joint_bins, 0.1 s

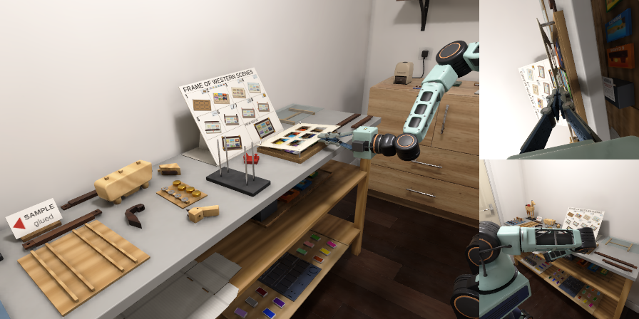R joints 33 96 46 111 -22 -86 37, 656 104 48, 100 1 -9, -9 0 -100, 1. Torso joints 384. Base. Camera 126 1099 477, 63 -65 -41, -74 -67 -6

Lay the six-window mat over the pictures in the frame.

128 128 128 128 129 129 128 1 128 128 128 128
